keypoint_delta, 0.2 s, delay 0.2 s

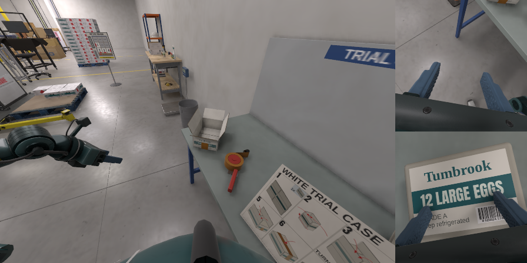R 723 582 77, 26 85 -45, -86 0 -51, 100. L -320 374 328, 27 82 51, 89 0 -46, 66. Base. Camera 667, 0 61 79, 100 0 0

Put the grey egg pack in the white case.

R498504504502503504495501498 L500501502500499499500500499 B573537501
